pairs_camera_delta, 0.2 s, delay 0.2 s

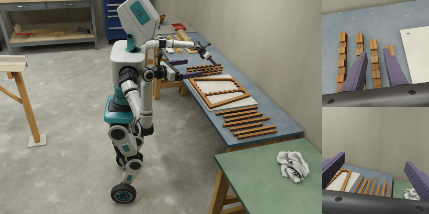R 161 -204 1385, 88 -18 43, 46 54 -71, 128. L 466 -384 2364, 66 46 60, 29 57 -77, 34. Base. Camera 1130, 4 -81 -58

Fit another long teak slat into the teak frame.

R: position x=+0 y=+0 z=+0 | L: position x=-60 y=-43 z=+54 rotation rx=+2.1 ry=+3.8 rz=-5.2 | base forward=+0 left=+0 turn_left=+0.0
